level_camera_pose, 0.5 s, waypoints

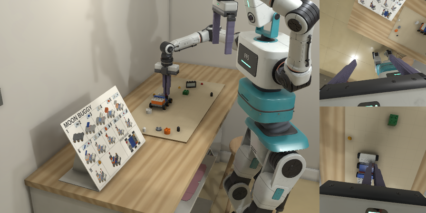R 40 840 2004, 0 100 0, 92 0 -38, 8. L 229 393 1387, 0 100 0, -19 0 98, 128. Base. Camera 923, 0 42 91, 100 0 0
R510710751500600500592500462008 L557598597500600500481500598128 B500500500

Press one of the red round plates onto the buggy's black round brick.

R510709751500600500592500462006
